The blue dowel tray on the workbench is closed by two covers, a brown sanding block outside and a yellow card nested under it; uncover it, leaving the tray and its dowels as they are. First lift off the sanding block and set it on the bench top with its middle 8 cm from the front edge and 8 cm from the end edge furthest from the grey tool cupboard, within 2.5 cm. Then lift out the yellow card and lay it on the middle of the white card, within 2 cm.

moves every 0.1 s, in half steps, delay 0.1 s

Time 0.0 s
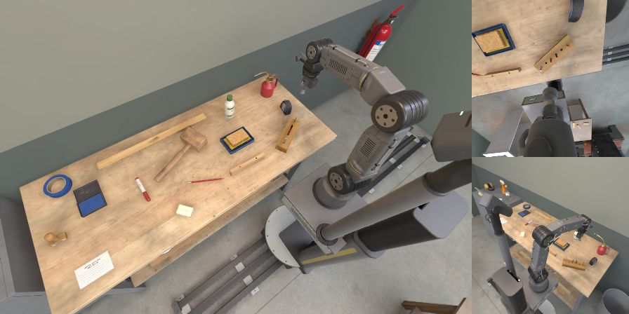C560 R584669428500600500582500558040e620609349

hold
R491506498
R478516496
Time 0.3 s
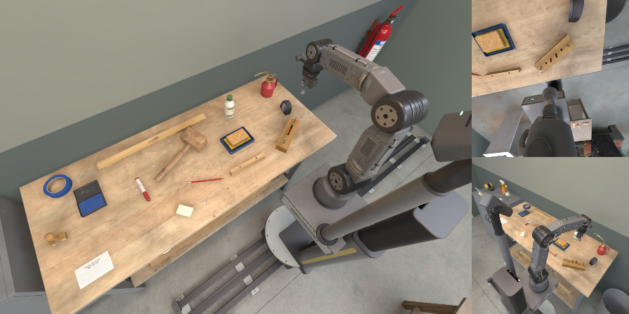C560 R584669428500600500582500558040e620609349

R456530492
R434544487
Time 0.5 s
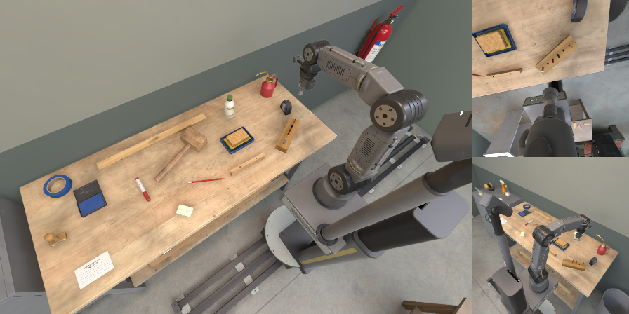C560 R581671427500600500582500558040e619609349

R420552486
R415556486
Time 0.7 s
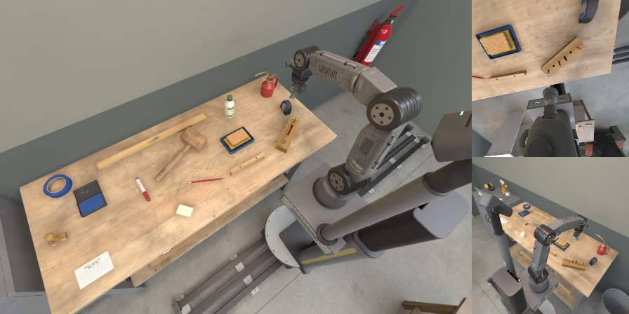C560 R573677426500600500582500558040e618610351

R412558483
R412558483
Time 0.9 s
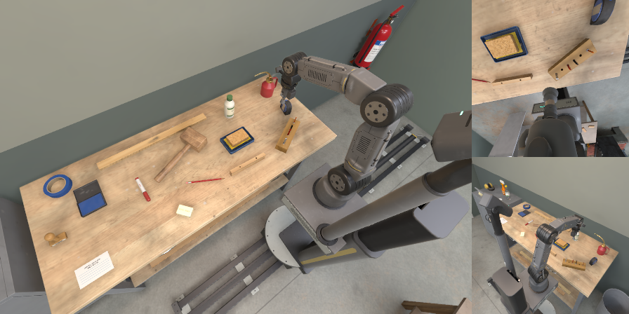C560 R563683424500600500582500558040e614611355

R413558486
R413558486
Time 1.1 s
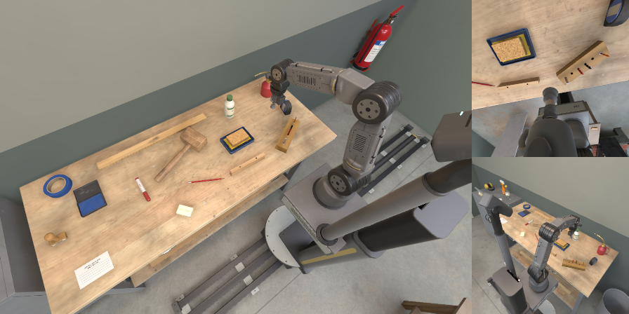C560 R553690422500600500582500558040e610613359

R412558483
R414558484
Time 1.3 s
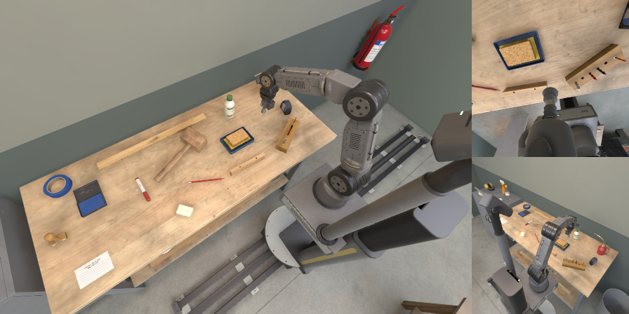C560 R543696420500600500582500558040e605615364

R415560486
R417564484
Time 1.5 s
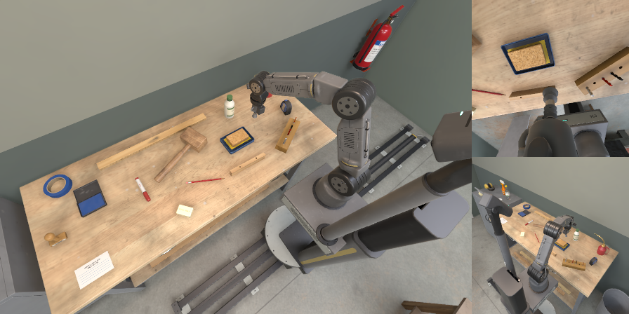C560 R534703419501600500582500558040e599619368

R430570487
R446578491
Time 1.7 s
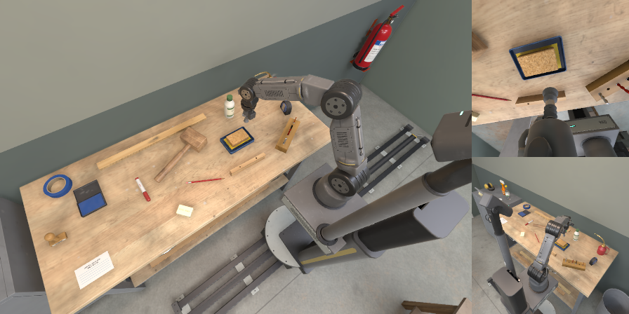C560 R525710417501600500582500558040e592623372

R468572496
R487554497
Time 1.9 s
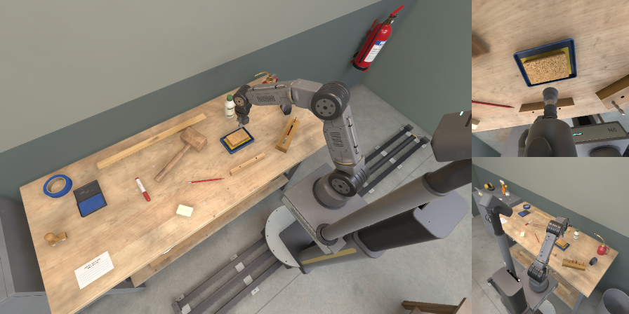C560 R520719416501600500582500558040e586628375

R498532499
R503514500
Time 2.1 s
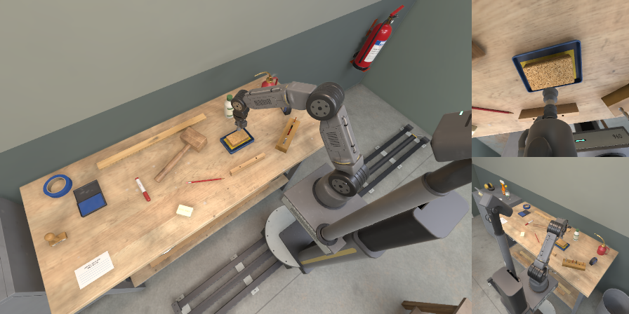C560 R519724416500600500582500558040e584630377

hold
hold
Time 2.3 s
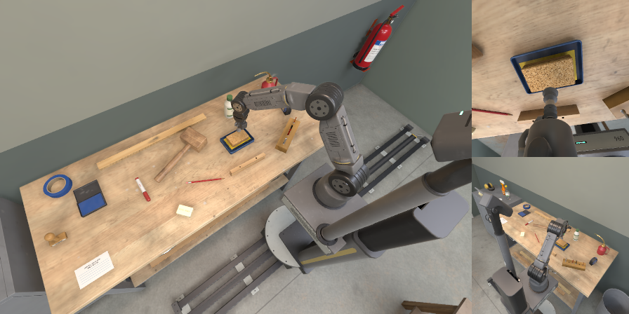C560 R519725416500600500582500558040e583631377

hold
R499502502500500500460
R500514500
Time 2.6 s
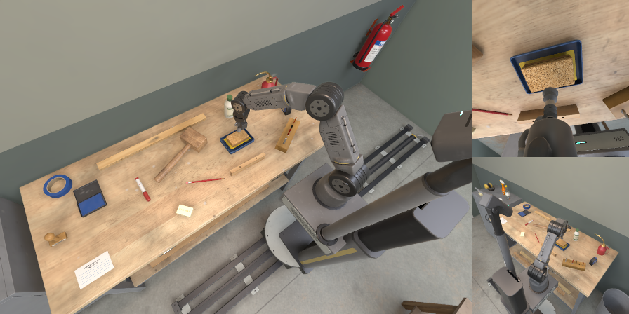C560 R519725416500600500582500558040e583631377

R500528500
R498540499
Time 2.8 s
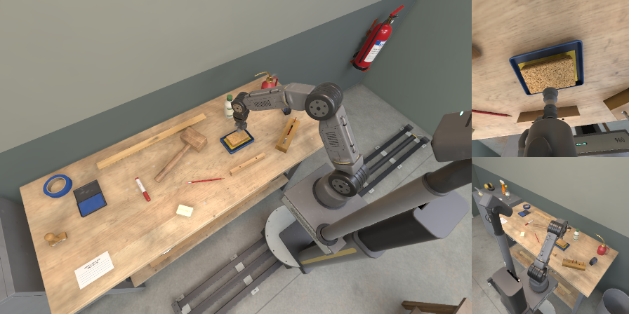C560 R519727416500600500582500558040e583631377

R498546499
R500540500
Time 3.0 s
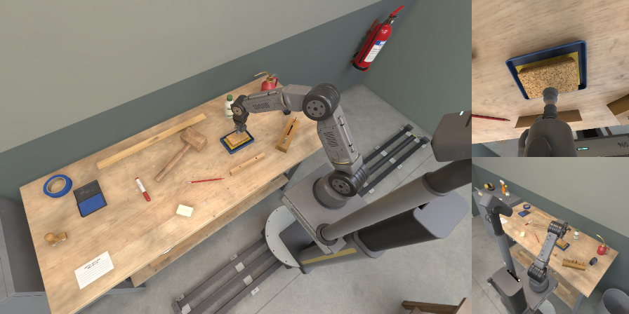C560 R519732416500600500582500558000e581633378

R500528500
R500520500
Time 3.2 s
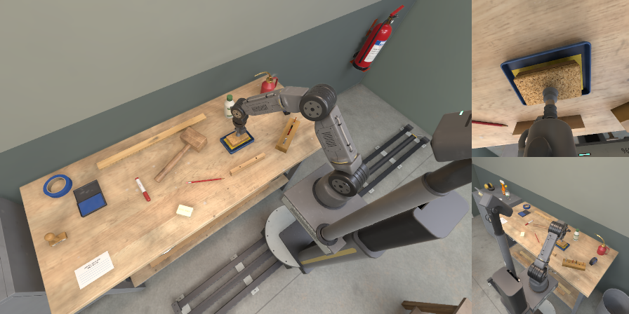C560 R519736416500600500582500558000e580635379

R500514500
hold
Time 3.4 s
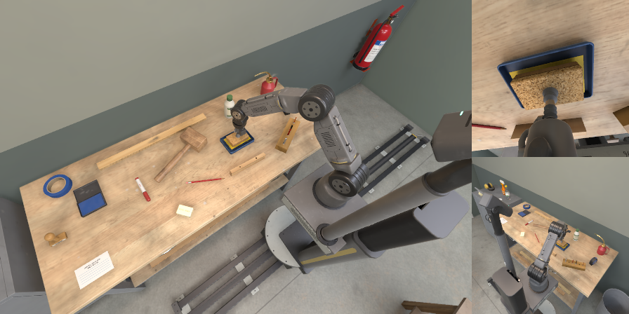C560 R519738416500600500582500558000e579636380

R500504500
hold
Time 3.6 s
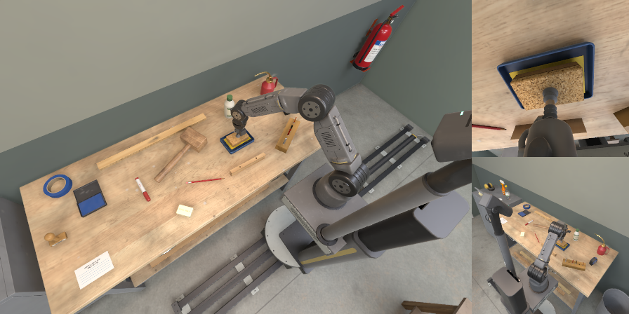C560 R519738416500600500582500558000e579636380

hold
hold
R500496500
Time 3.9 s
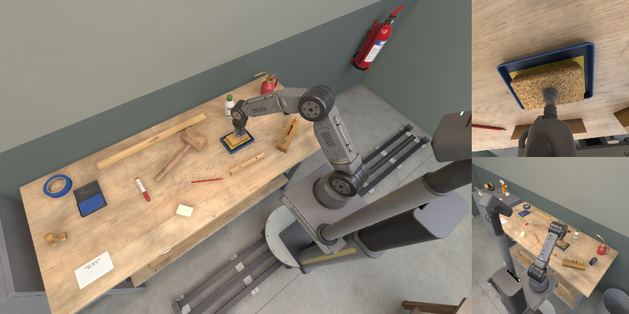C560 R519738416500600500582500558000e579636380

R500484500
R500460500
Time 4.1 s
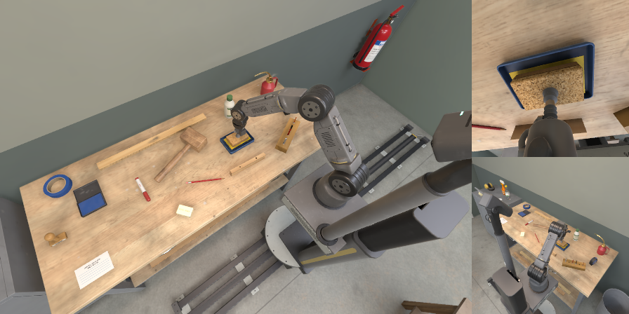C560 R519738416500600500582500558000e579636380

R500442500
R500446500
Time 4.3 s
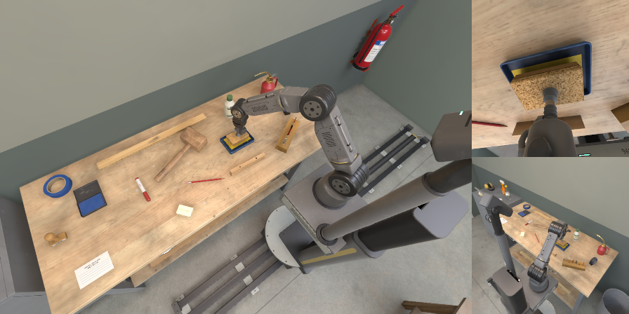C560 R519734416500600500582500558000e580634379

R500458500
R500478500
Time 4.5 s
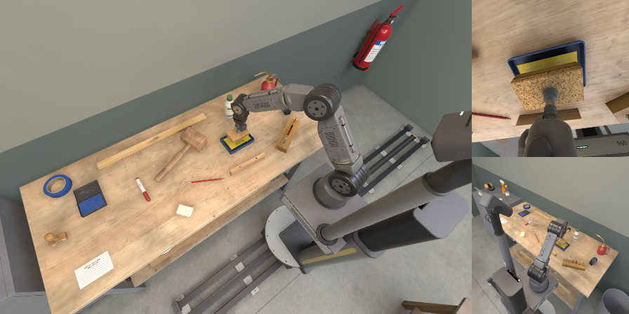C560 R519728416500600500582500558000e582632377

R500492500
hold
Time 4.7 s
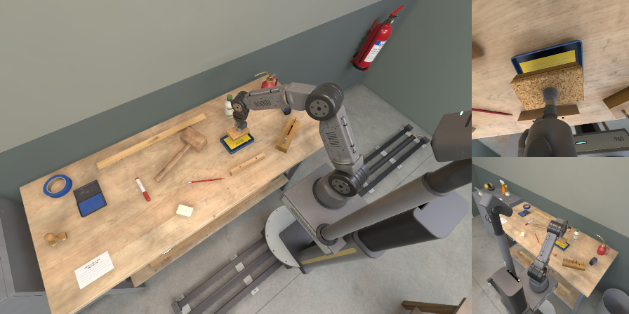C560 R519725416500600500582500558000e583631377

hold
R516494502
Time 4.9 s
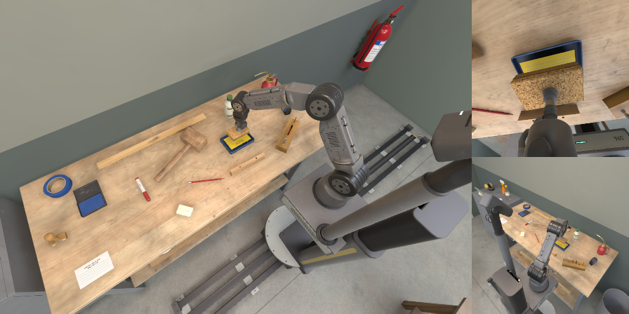C560 R519725416500600500582500558000e583631377

R534488506
R557476511
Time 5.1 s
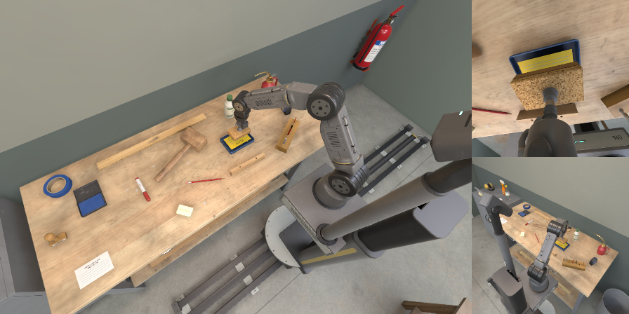C560 R521724416500600500582500558000e584630376

R577470514
R591470516
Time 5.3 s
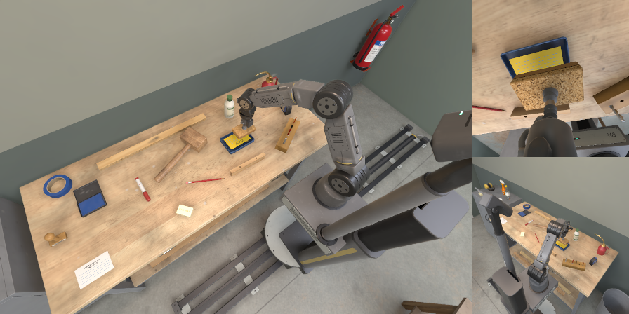C560 R528721417500600500582500558000e588627375

R598476517
R599482518
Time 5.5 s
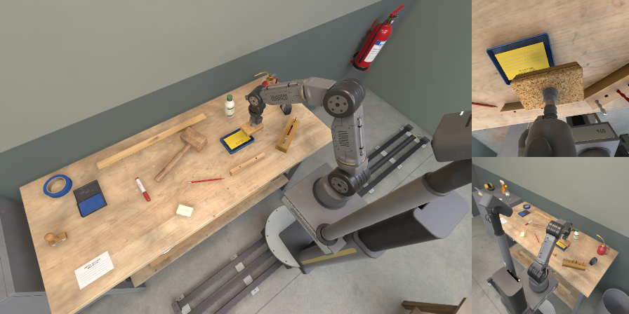C560 R539718419500600500582500558000e595623373

R599488518
R601494517
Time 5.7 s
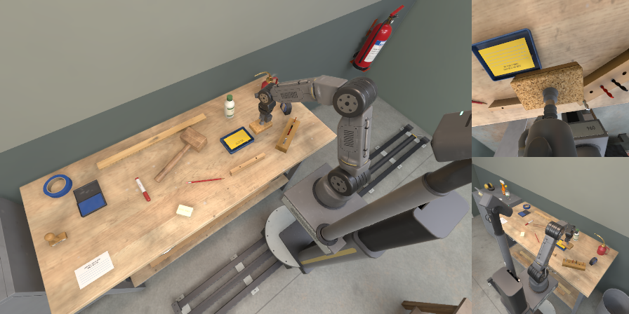C560 R550716421500600500582500558000e601619371

R601498517
R602498518
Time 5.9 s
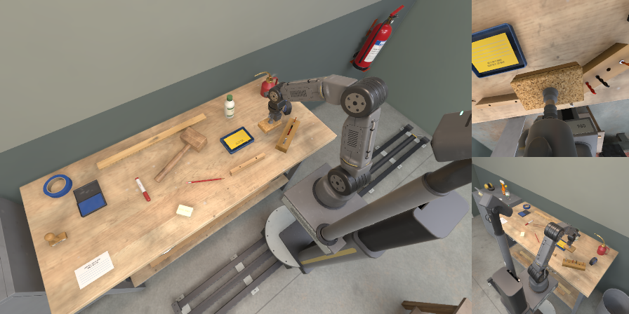C560 R561716423500600500582500558000e606617369

R604500519
R602500518
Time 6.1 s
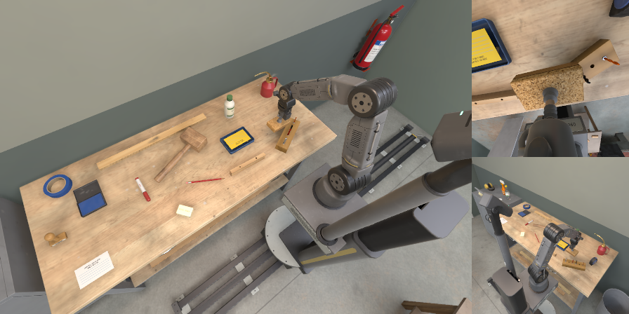C560 R573716425500600500582500558000e610615367

R601500519
R601500519
